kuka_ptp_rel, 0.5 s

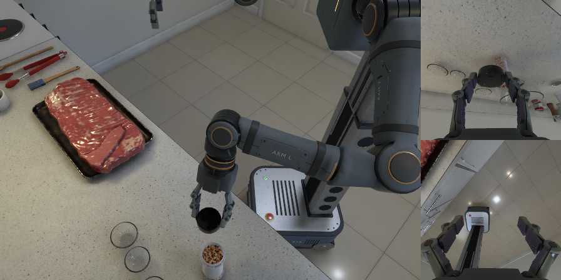R joints 56 0 60 0 -116 0, 641 -215 231, 0 0 -100, 0 -100 0, 106. L joints -3 58 110 35 -96 -96, 440 486 143, 13 37 -92, -94 34 0, 58. Torso joints 875. Camera 430 802 817, 2 -63 -78, -100 -2 0

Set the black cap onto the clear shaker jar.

R: PTP_REL {A1 0.04, A2 0.05, A3 -0.10, A4 0.05, A5 0.05, A6 -0.02}
L: PTP_REL {A1 0.23, A2 8.63, A3 -1.26, A4 7.39, A5 -1.90, A6 11.62}
L: GRIP(50.0)
